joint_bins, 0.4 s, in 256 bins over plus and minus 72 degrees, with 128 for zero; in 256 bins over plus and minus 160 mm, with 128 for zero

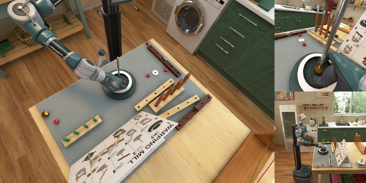R joints 81 62 -98 94 120 -43 -18, 527 -171 47, -27 31 -91, 77 64 0, 41, tips 15 19 125, 24 75 126, 6 75 125, -10 40 66, -22 39 59. Torso joints 719. Base. Camera 882 -275 726, -35 24 -91, 40 91 9

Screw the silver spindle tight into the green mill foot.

127 97 134 84 145 66 58 109 128 128 128 128 128 128 128 128 128 128 128 128 128 128 128 128 128 128 128
